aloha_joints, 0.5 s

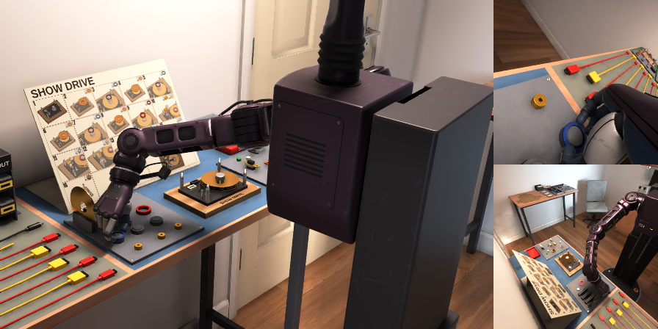R joints 61 15 -76 51 102 -68 -81, 525 2 16, 0 0 -100, -26 97 0, 18, tips 14 17 91, 14 59 92, 5 37 63, -8 34 55, -18 33 50. Torso joints 741. Base. Camera -380 842 754, 52 -75 -41, -81 -59 6
[1.070, 0.260, -1.320, 0.898, 1.775, -1.182, -1.407, 0.23, 0.014, 0.017, 0.091, 0.014, 0.059, 0.092, 0.005, 0.037, 0.063, -0.008, 0.034, 0.055, -0.018, 0.033, 0.050, 0.741, 0.000, 0.000, 0.000]

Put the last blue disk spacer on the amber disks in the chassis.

[1.070, 0.259, -1.320, 0.897, 1.775, -1.182, -1.407, 0.03, 0.014, 0.021, 0.090, 0.015, 0.054, 0.091, 0.005, 0.037, 0.058, -0.008, 0.034, 0.051, -0.017, 0.033, 0.047, 0.741, 0.000, 0.000, 0.000]
